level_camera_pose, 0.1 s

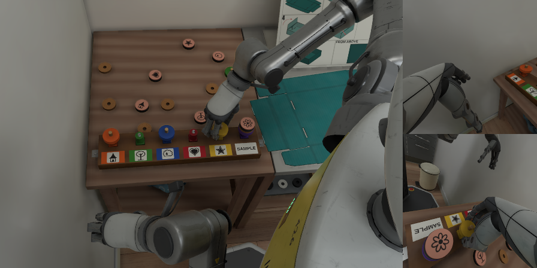R 119 874 543, 2 100 0, -71 1 -70, 37, tips 14 24 134, 27 77 136, 7 77 135, -11 45 64. L -106 791 242, -3 94 35, 100 2 4, 104, tips 9 10 133, 25 -112 135, 6 -113 135, -11 -113 131. Base. Camera 1718, 6 86 51, 100 -7 0
R530718386502600500429501430037t500500500i500500500m500500500r500500500 L474698310497594535600502504104t500500500i500500500m500500500r500500500 B500500500

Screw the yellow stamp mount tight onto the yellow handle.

R530718385500600499409500460021t502524494i497485497m499487496r500501497 L474698311497594535600502504104
